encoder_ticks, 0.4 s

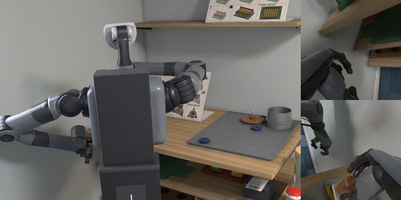R joints 85 41 -72 91 110 -57 -31, 563 68 955, -1 -1 -100, -3 100 -1, 49, tips 17 14 124, 26 79 125, 6 79 125, -13 40 66. L joints -5 76 -48 131 -2 -54 85, 401 258 723, 0 0 -100, -100 -9 0, 16, tips 18 -24 107, 26 -69 109, 6 -44 75, -13 -40 67. Torso joints 597. Base. Camera -1278 -102 1530, 96 1 -29, -1 -100 -7
3010,2518,1225,3081,3304,1395,1698,49,17,14,124,26,79,125,6,79,125,-13,40,66,1986,2910,1497,3542,2023,1436,3014,16,18,-24,107,26,-69,109,6,-44,75,-13,-40,67,597,0,0,2048

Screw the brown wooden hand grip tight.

3046,2269,1316,2673,3425,962,1063,49,17,14,124,26,79,125,6,79,125,-13,40,66,1984,2912,1498,3544,2023,1436,3015,16,18,-24,107,26,-68,109,6,-44,74,-13,-40,67,596,0,0,2048
